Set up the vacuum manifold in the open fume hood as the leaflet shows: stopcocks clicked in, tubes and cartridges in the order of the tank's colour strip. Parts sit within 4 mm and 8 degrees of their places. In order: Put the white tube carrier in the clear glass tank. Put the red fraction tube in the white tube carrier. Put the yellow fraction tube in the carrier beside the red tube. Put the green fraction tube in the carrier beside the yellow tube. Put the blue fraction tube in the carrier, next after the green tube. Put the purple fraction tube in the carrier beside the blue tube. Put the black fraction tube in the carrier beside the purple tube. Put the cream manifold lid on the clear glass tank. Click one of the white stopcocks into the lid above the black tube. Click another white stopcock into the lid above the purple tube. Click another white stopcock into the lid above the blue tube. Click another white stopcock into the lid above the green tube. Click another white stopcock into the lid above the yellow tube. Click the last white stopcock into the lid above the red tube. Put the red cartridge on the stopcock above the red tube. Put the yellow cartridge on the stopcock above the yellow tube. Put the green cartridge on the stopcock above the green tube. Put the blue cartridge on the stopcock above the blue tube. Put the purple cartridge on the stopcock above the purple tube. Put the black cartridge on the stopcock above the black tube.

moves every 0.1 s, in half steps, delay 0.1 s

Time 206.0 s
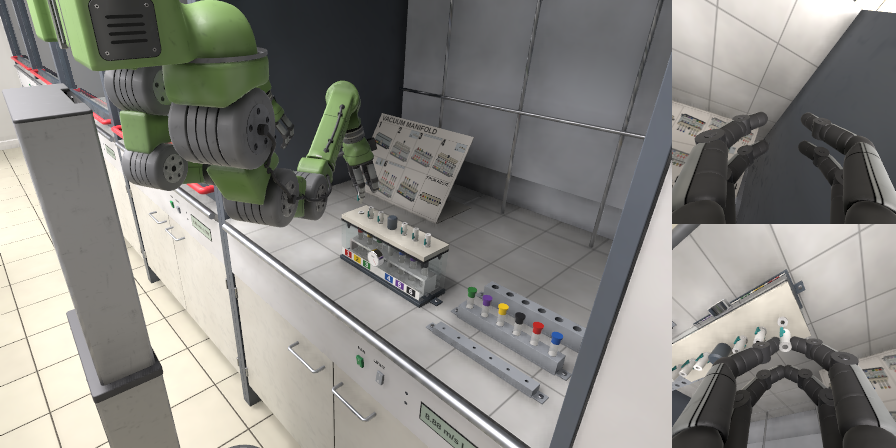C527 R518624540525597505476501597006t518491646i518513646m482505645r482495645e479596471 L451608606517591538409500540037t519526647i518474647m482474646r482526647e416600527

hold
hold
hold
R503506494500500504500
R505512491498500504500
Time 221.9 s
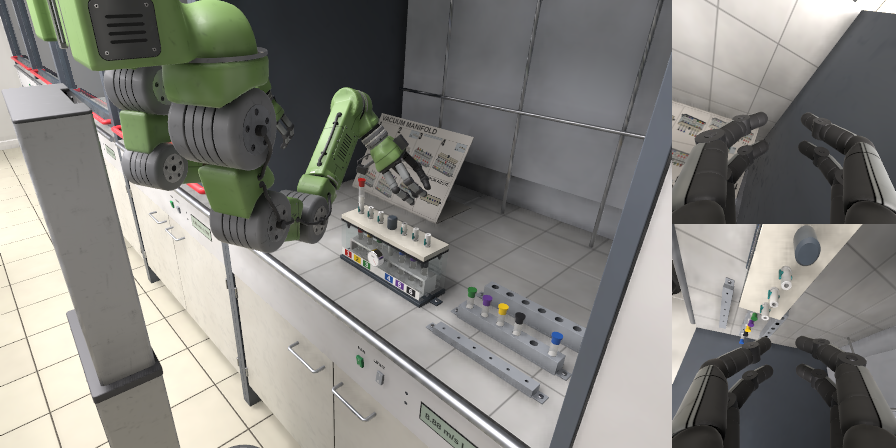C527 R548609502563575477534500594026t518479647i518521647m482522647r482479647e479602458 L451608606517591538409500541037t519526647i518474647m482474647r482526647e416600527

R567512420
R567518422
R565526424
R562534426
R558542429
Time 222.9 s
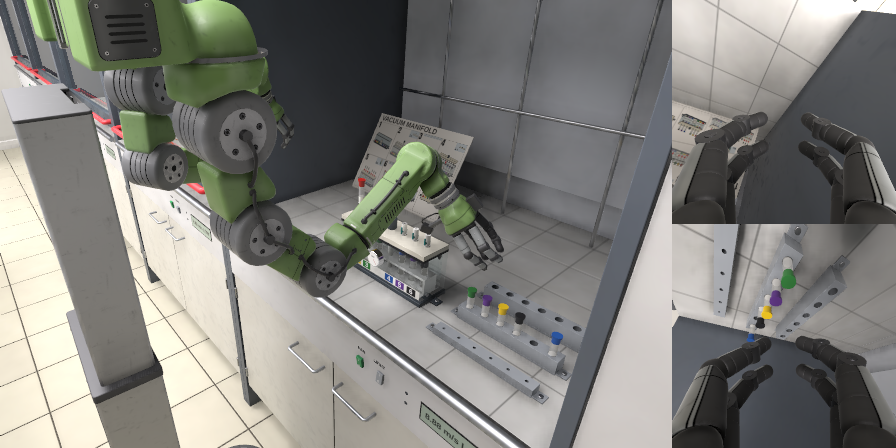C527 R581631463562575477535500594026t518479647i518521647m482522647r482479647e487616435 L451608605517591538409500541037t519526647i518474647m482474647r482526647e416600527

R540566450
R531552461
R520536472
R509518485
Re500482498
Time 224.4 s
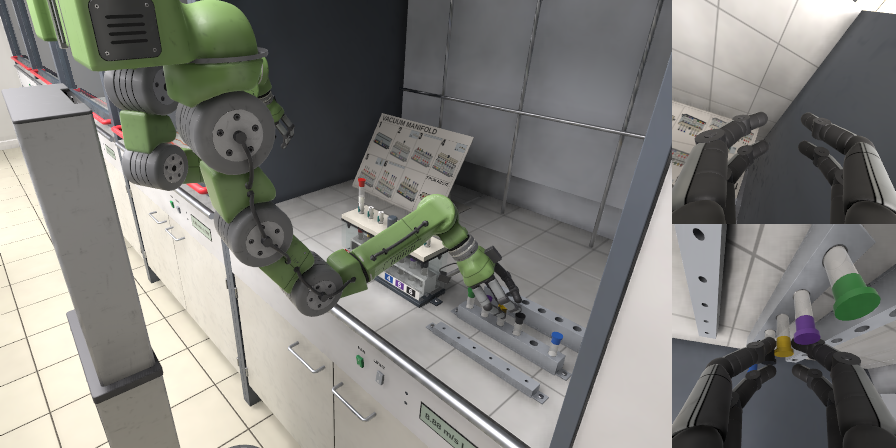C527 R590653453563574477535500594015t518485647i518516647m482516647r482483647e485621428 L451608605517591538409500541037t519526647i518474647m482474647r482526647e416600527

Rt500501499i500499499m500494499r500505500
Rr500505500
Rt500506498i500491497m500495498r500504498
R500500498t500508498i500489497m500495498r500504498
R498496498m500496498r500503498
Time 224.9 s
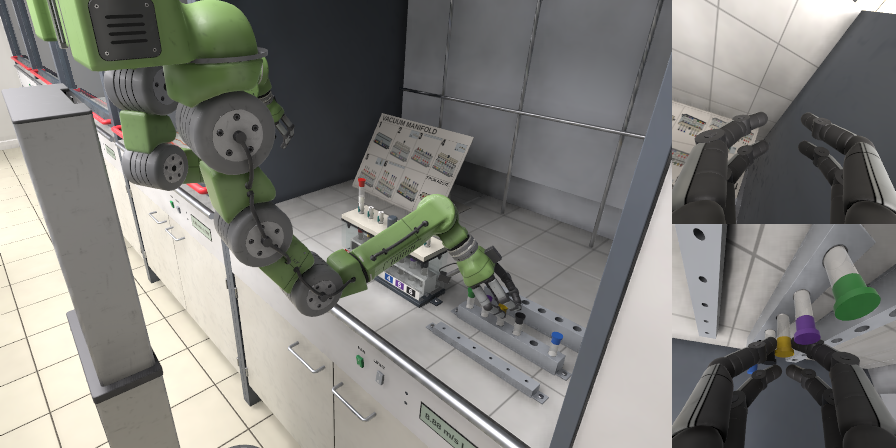C527 R590653453563574477535500594012t518486647i518515647m482509646r482490646e485621428 L451608605517591538409500541037t519526647i518474647m482474647r482526647e416600527

R498480498
R500462498
R500444498500500502500
R498428498
R498414500
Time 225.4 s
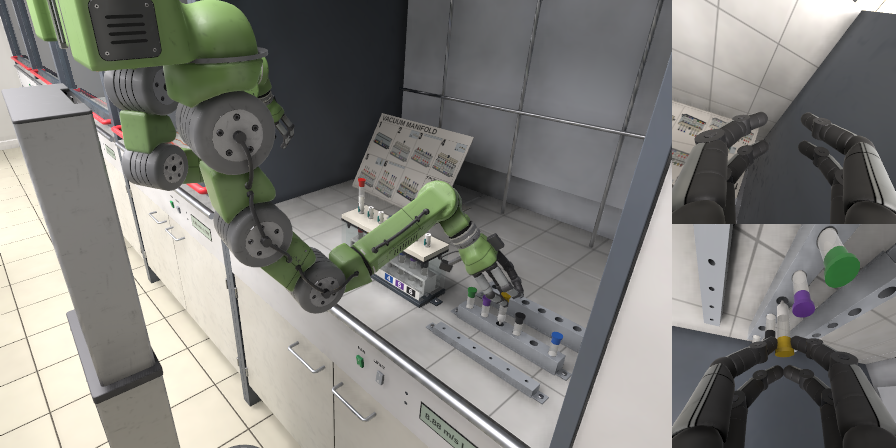C527 R590644453562575477534500594012t518487647i518515648m482506644r482492645e487620429 L451608605517591538409500541037t519526647i518474647m482474647r482526647e416600527

R496404502
R485404513
R470412529
R456428546
R443442557
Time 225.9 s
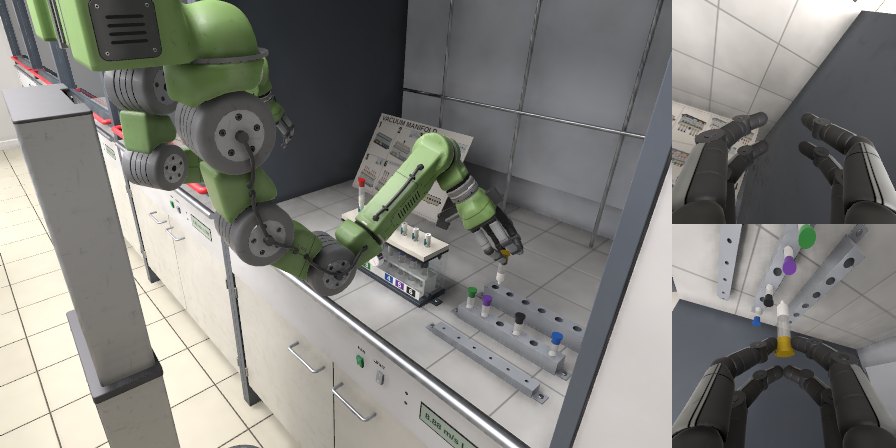C527 R585620458563575477534500594012t518487647i518515648m482506644r482492645e491614434 L452608605517591538409500540037t519526647i518474647m482474647r482526647e416600527

R437452564
R436458566
R436464568
R434468568
R434474570
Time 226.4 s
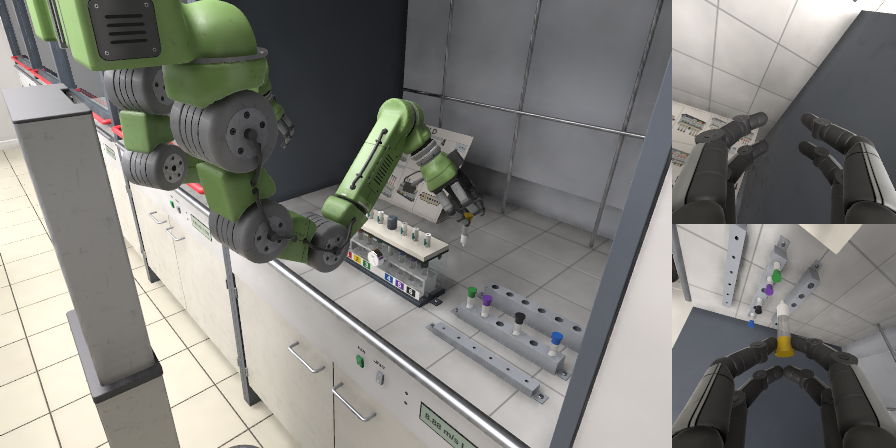C527 R568608476563575477535500594012t518487647i518515648m482506644r482492645e489609444 L451608605517591538409500540037t519526647i518474647m482474647r482526647e416600527

R434480572
R434486572
R432492572500500500500
R434498574
R434500574
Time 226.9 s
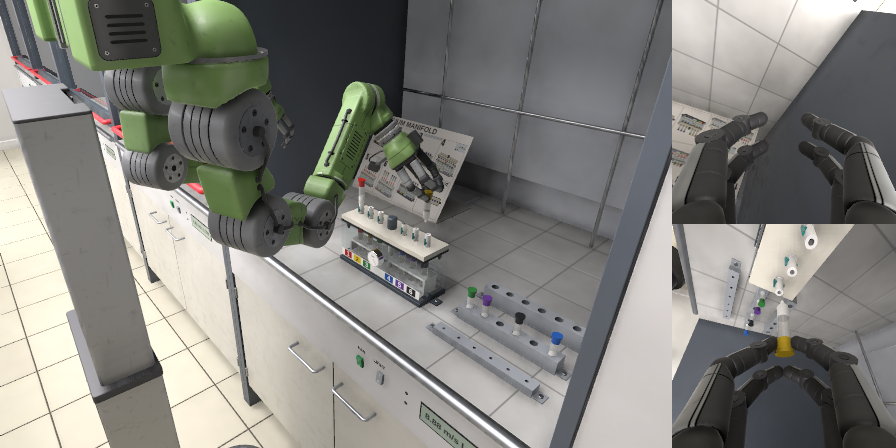C527 R550604497563574477535500594012t518487647i518515648m482506644r482492645e482602454 L451608606517591538409500540037t519526647i518474647m482474647r482526647e416600527

R434498572
R434498572
R436498572
R436498572
R436500568
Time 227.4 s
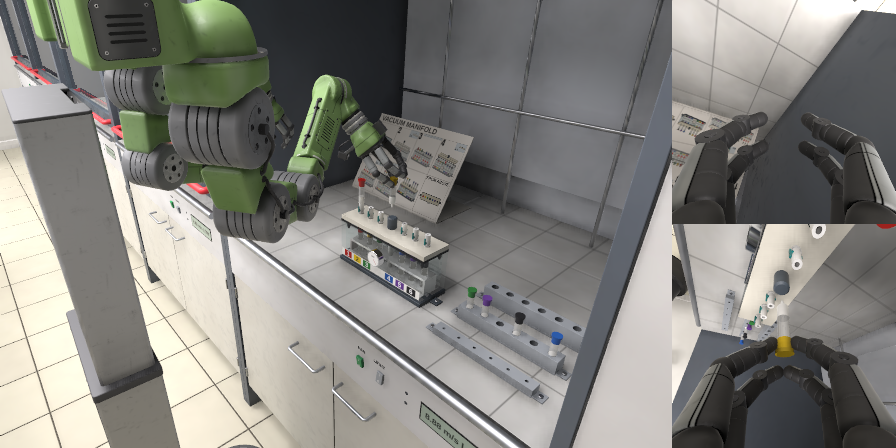C527 R533604518563574476535501594012t518487647i518515648m482506644r482492645e475595466 L451608606517591538409500540037t519526647i518474647m482474647r482526647e416600527

R443502561
R461514540
R480522518
R492516503
R500504496
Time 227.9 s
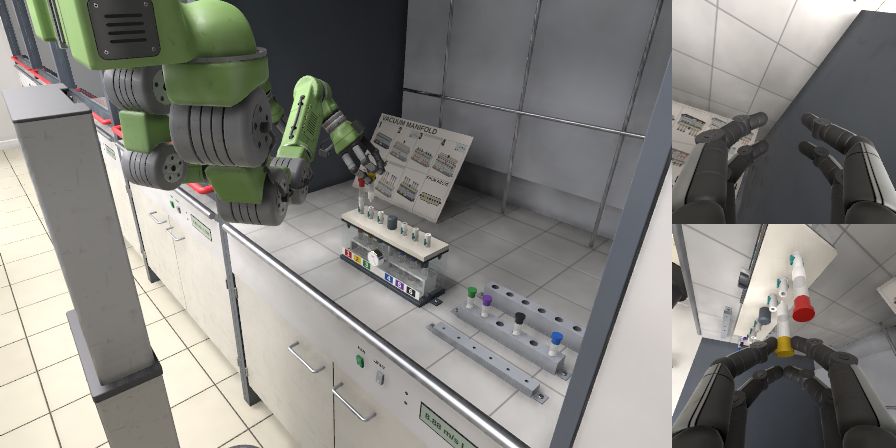C527 R522608531563574476535501594012t518487647i518515648m482506644r482492645e470590475 L451608606517591538409500540037t519526647i518474647m482474647r482526647e416600527

hold
hold
hold
hold
hold
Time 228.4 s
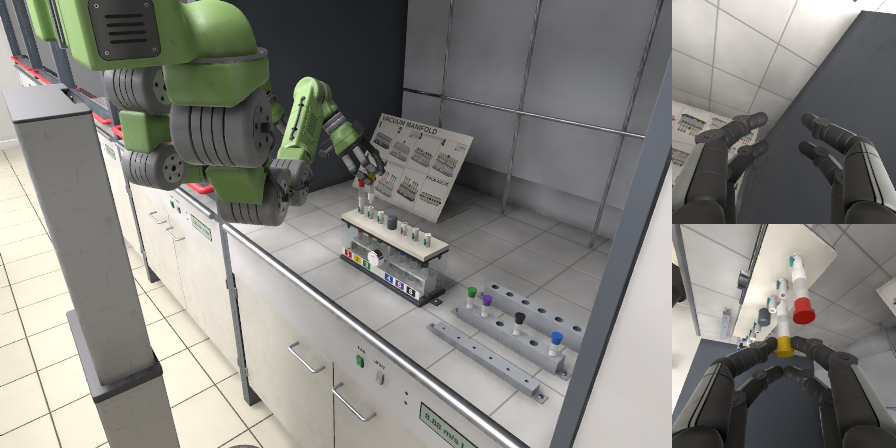C527 R522608531563575477535500594012t518487647i518515648m482506644r482492645e470591475 L451608606517591538409500541037t519526647i518474647m482474647r482526647e416600527

hold
R499498494
hold
hold
hold
R500506496502500500500
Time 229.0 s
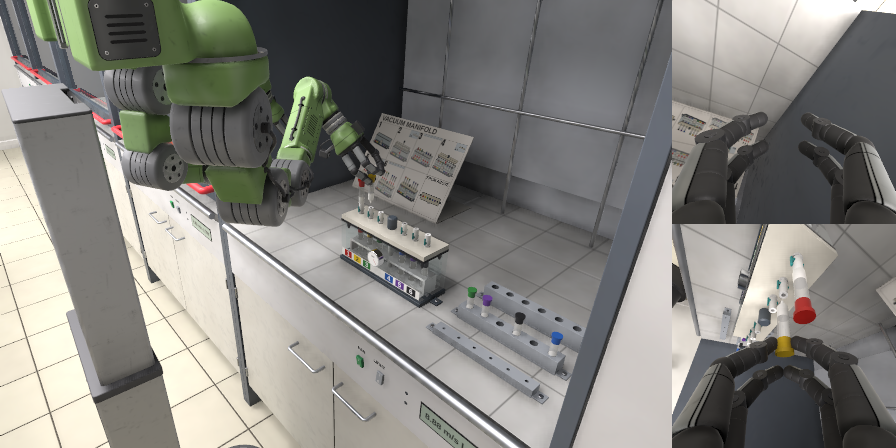C527 R522608530563575477535500594012t518487647i518515648m482506644r482492645e470591475 L451608605517591538409500541037t519526647i518474647m482474647r482526647e416600527

R500514496504500498500
R499518494
R498518496
R500516496e500506498
R500514496e500504498
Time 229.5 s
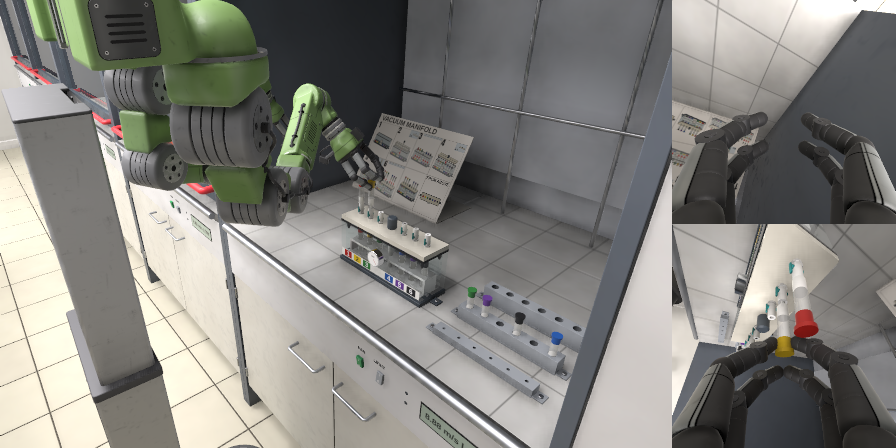C527 R522612530563574478535498594012t518487647i518515648m482506644r482492645e470594474 L451608606517591538409500541037t519526647i518474647m482474647r482526647e416600527

R500508496e500502500
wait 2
R500500496
hold
Rt500503499i500495498
Rt501500500i500499500m500499500r500501500
Rt500499500i500501500m500501500r500499500
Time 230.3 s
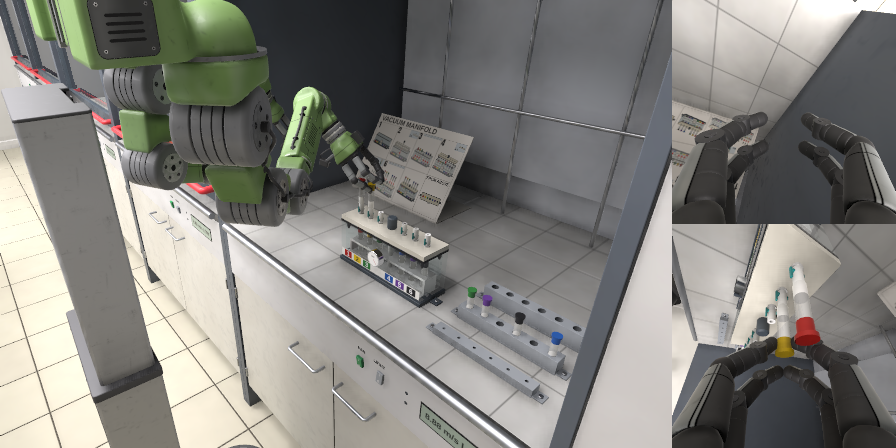C527 R522614530563574478535498594012t518486647i518515648m482506644r482492645e470595473 L451608606517591538409500541037t519526647i518474647m482474647r482526647e416599526

Rt500498500i500502500m500502500r500498500
Rt500498500i500502500m500503500r500497500
Rt500497500i500503500m500504500r500496500
Rt500494499i500506499m500510501r500491501
Ri500504499m500510501
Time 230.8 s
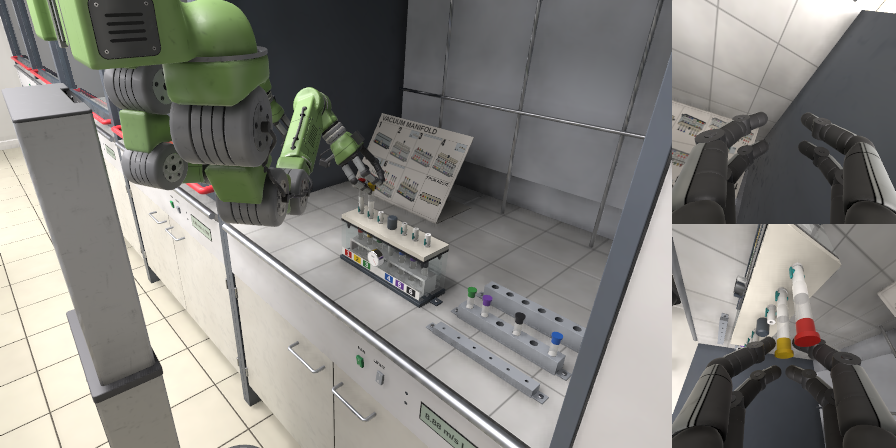C527 R523614530563574478535498594019t518483647i518518648m482510644r482488645e470595473 L451608606517591538409500541037t519526647i518474647m482474647r482526647e416599526

Rm500509501r500493501
Rm500505501r500496501
R500488496
R500468496
R509458485500498500500m500502501
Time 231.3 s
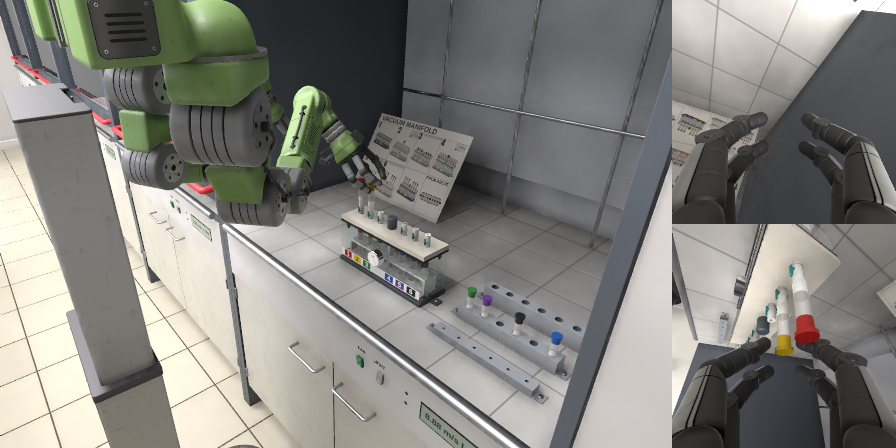C527 R523612530563574478535498594027t518478646i518521647m482520646r482480646e470595473 L451608606517591538409500541037t519526647i518474647m482474647r482526647e416599526

R527462465500494500500r500499500
R545476444500492500500
R560494428500490500500
R565508422500488500500
R567510422500488500500
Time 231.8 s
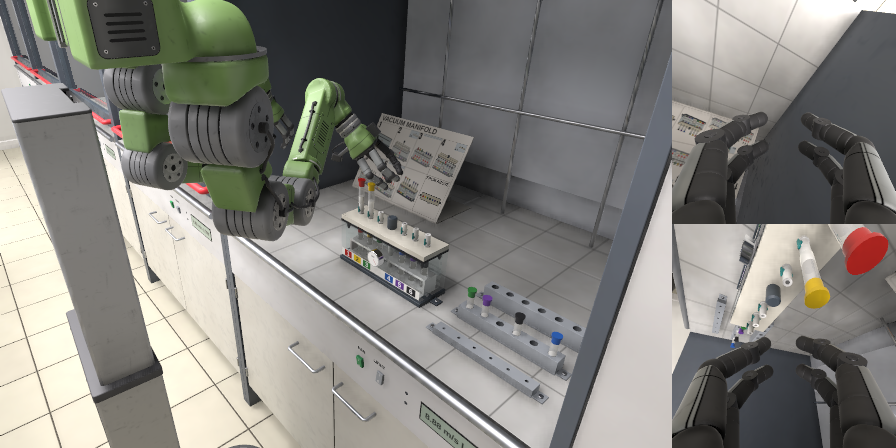C527 R533607518564575483527498596027t518478646i518521647m482522647r482479646e473597466 L451608605517591538409500541037t519526647i518474647m482474647r482526647e416599526

R567510422498488498500
R567510422498488498500
R565512422498490500500
R565510422500488500500
R565516422500488500500
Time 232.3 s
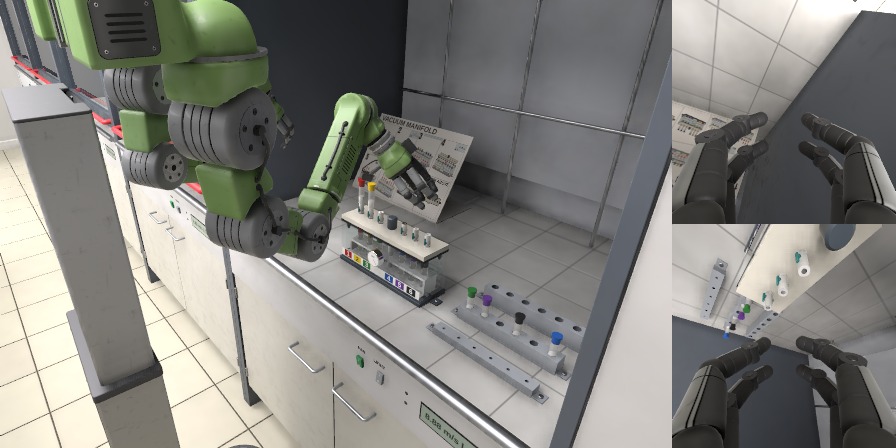C527 R552610497566575490516499599027t518478646i518521647m482522647r482479646e479608451 L451608606517591538409500541037t519526647i518474647m482474647r482526647e416599527

R565526422498488498500
R562540428500486498500
R554552435500486500500
R547566442500486500500
R540578452500486498500
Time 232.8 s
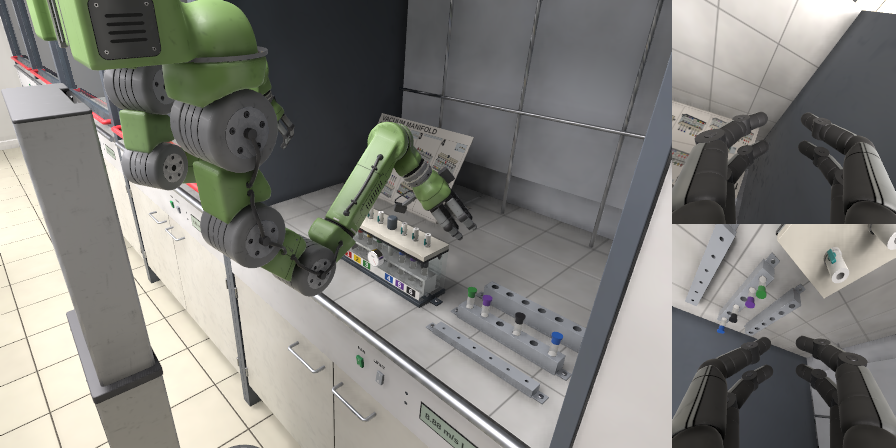C527 R569620478566575499503499600027t518478646i518521647m482522647r482479646e482616436 L451608605517591538409500541037t519526647i518474647m482474647r482526647e416599527

R531586461500486498500
R523588470500488500500
R518578476500490500500
R513558483500492498500
R505534490
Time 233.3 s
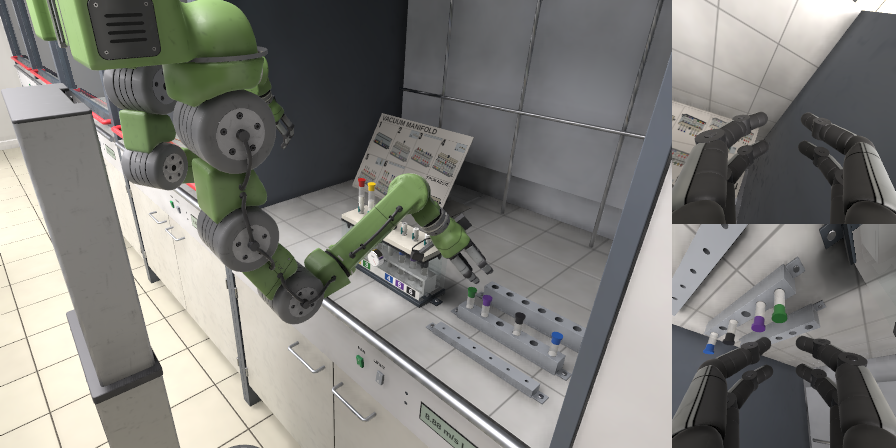C527 R577642470566575506492500600027t518478646i518521647m482522647r482479646e477623425 L451608605517591538409500541037t519526647i518474647m482474647r482526647e416599527

R499514494500498500500
hold
hold
hold
R500500500
R500502500e504512504
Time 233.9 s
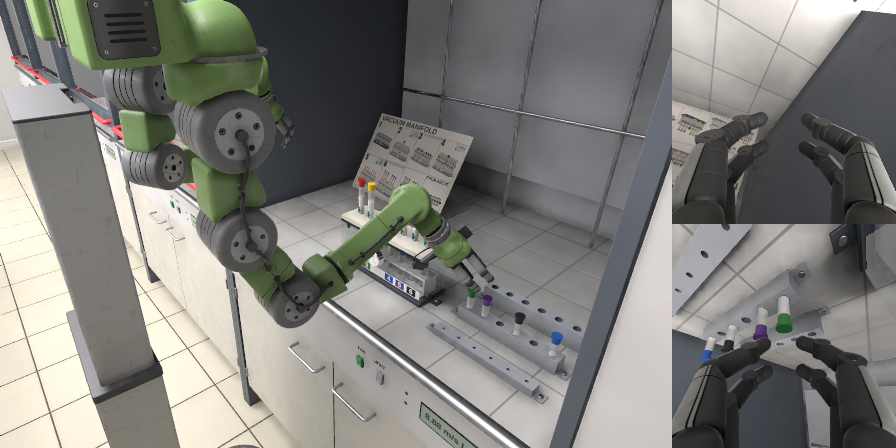C527 R577645469566574507490500600027t518478646i518521647m482522647r482479646e475624424 L451608605517591538409500541037t519526647i518474647m482474647r482526647e416599527

R500516500
R500528500
R500530500
R498530498t500503500i500497500m500496500r500502500
R498520496t500505500i500494500m500494500r500504500
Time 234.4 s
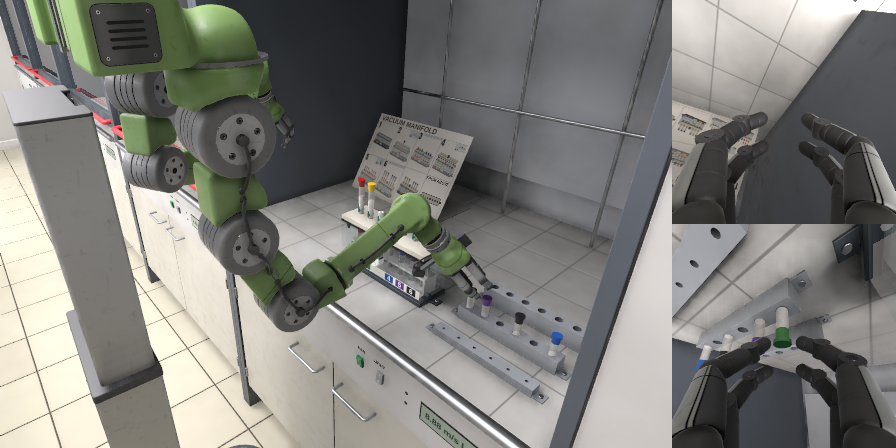C527 R577652470566575507490500600027t518478646i518521647m482522647r482479646e475626423 L452608605517591538409500541037t519526647i518474647m482474647r482526647e416600527

Rr500504500
R500502498t500505500i500494500m500494500r500504500
Rt500505500i500494500m500494500r500504500
Rt500505500i500494499m500494499r500504500
R498498498t500499500i500499500r500504501
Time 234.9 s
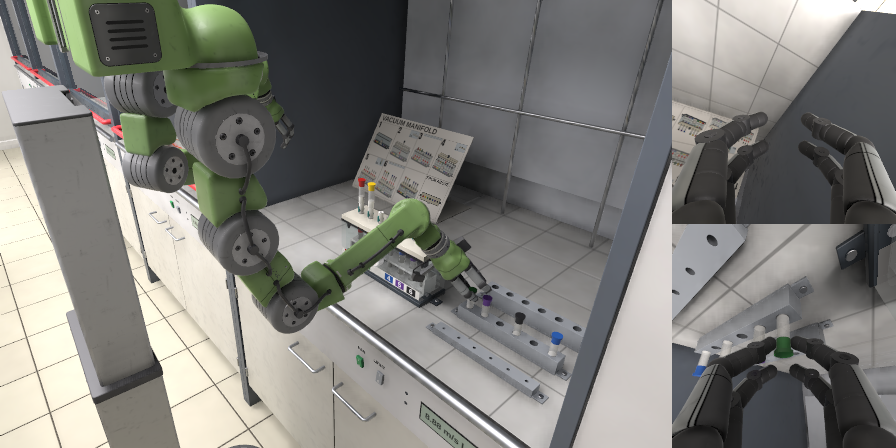C527 R577654469566574507490500600013t518485647i518515647m482513647r482484646e474626423 L451608605517591538409500541037t519526647i518474647m482474647r482526647e416600527

Ri500500499m500498500r500504500
Rt500504499i500496499m500499500r500501500
R500496498t500508498i500491497m500494498r500505498
R500480498r500505498
R498460498i500490497m500495498r500504498
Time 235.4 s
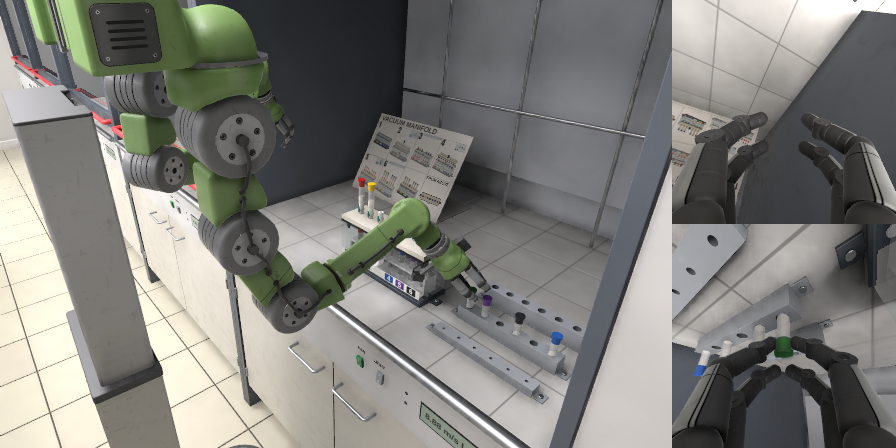C527 R577653469566575507490500599012t518486647i518514647m482507646r482490646e474626423 L451608605517591538409500541037t519526647i518474647m482474647r482526647e416600527

R498442498
R498428498i500491497
R500414498500502500500
R496404500500504500500
R489400509500512500500
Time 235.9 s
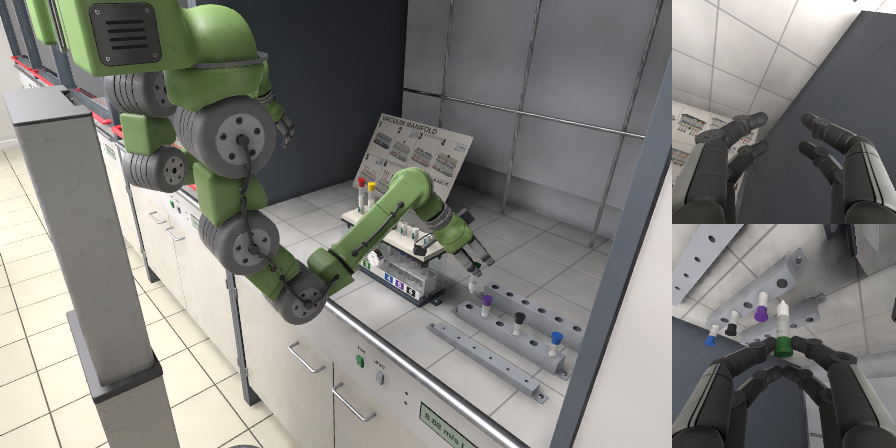C527 R577634469567574506491500600012t518486647i518514647m482505645r482491645e478624426 L451608605517591538409500541037t519526647i518474647m482474647r482526647e416600527

R480404518500522500500
R470420527500528500500
R463434533500534500500
R455444540500538502500
R450450547500536502500
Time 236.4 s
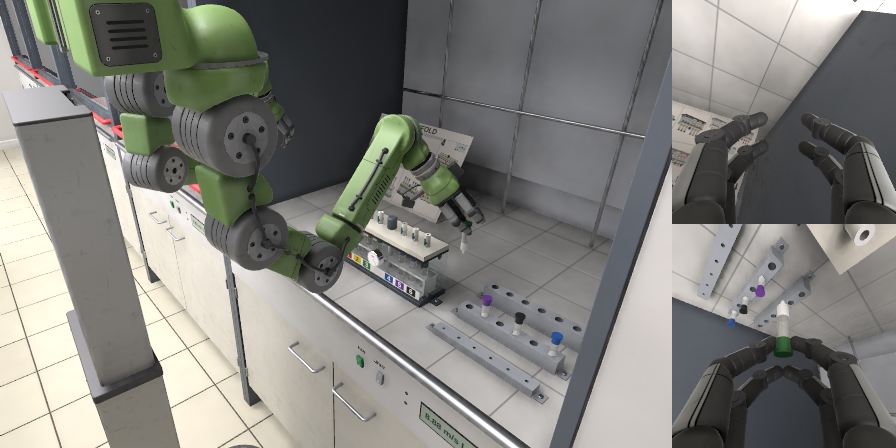C527 R570612476567574491514499599012t518486647i518514647m482505645r482491645e485616437 L451608605517591538409500540037t519526647i518474647m482474647r482526647e416600527

R443460557500530500500
R438470566498524500500
R434482572
R434492574500504500500
R434498574
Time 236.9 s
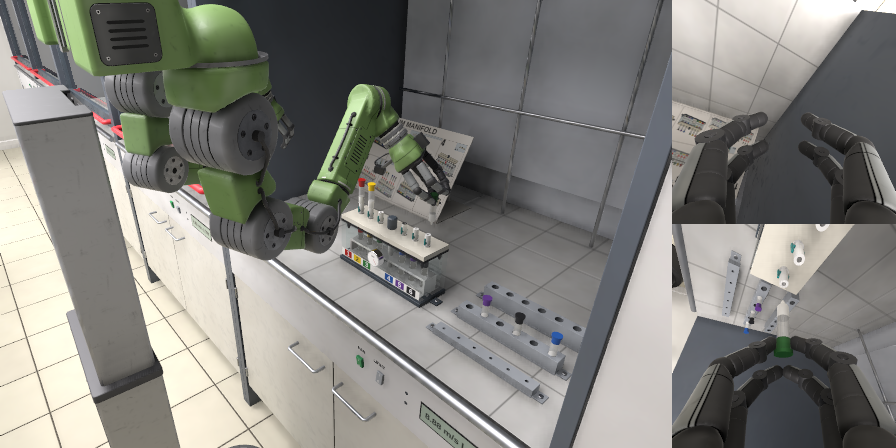C527 R554604493563574477535500594012t518486647i518514647m482505645r482491645e484605453 L451608606517591538409500540037t519526647i518474647m482474647r482526647e416600527

R434498574
R434498574
R436500572
R438500570
R443502561
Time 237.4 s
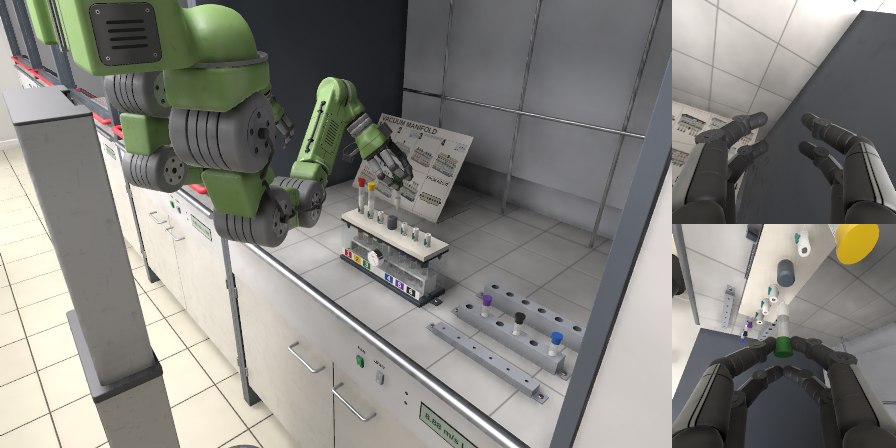C527 R536604515563574476535500594012t518486647i518514647m482505645r482491645e477597465 L451608606517591538409500540037t519526647i518474647m482474647r482526647e416600527

R461514540
R480524518
R492516503
R500504496
hold
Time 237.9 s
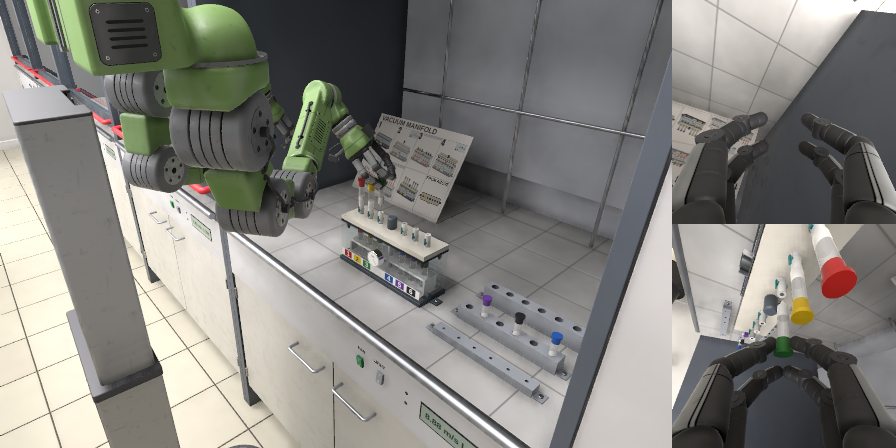C527 R529608523563574477535500594012t518486647i518514647m482505645r482491645e473595470 L451608606517591538409500541037t519526647i518474647m482474647r482526647e416600527

hold
R498506496
R496514496
R498518496
R500518496
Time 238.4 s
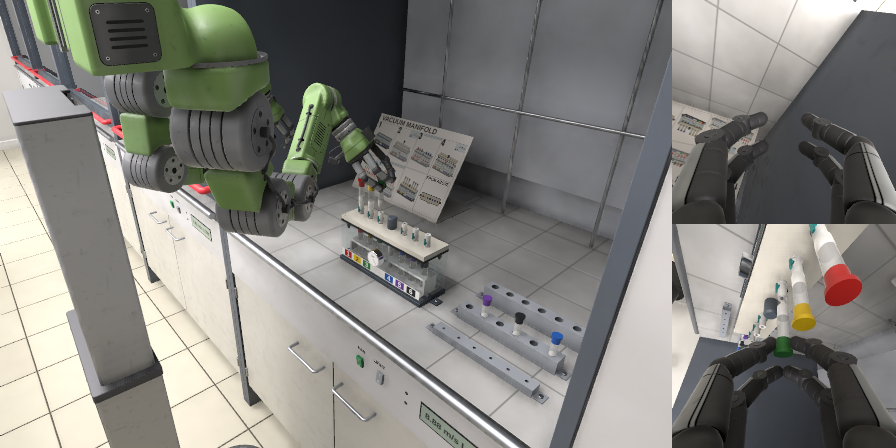C527 R529611523563574477535500594012t518486647i518514647m482505645r482491645e473597470 L451608606517591538409500541037t519526647i518474647m482474647r482526647e416600527

R500516496e500504498
R500514496e500502498
R498508496e500502500
hold
hold
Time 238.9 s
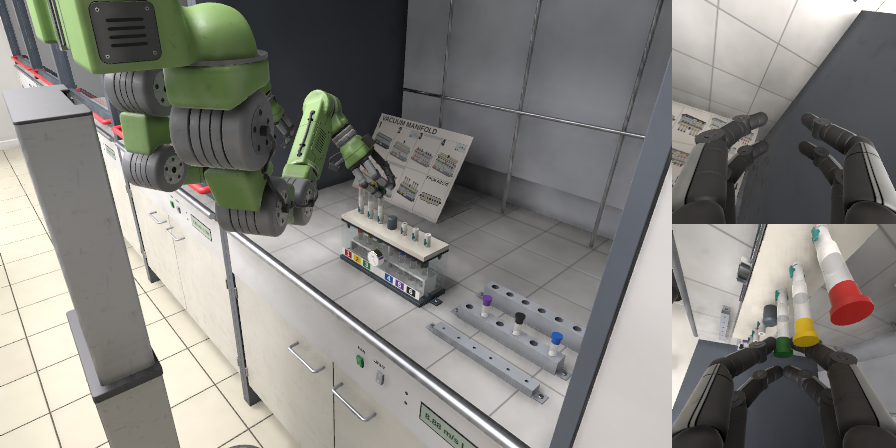C527 R529614523563574477535500594012t518486647i518514647m482505645r482491645e472599469 L451608605517591538409500541037t519526647i518474647m482474647r482526647e416600527

hold
Rt500505498i500493497
Rt500502499i500498499m500499500r500501500
Rt500499500i500501500m500501500r500499500
Rt500498500i500501500m500502500r500498500
